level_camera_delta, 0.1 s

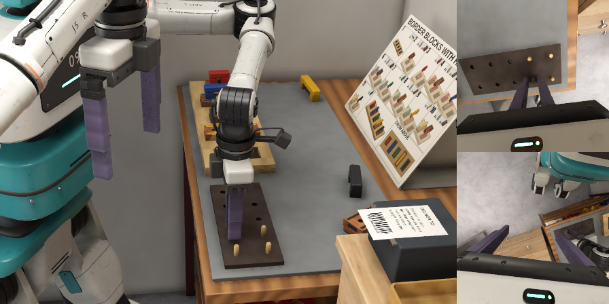R -132 437 769, 0 100 0, 36 0 93, 128. L 22 730 972, 0 100 -1, 13 -1 -99, 25. Base. Camera 1591, 1 50 87, 100 -2 0

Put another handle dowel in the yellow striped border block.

R500500500 L500501500500500500475 B500500500
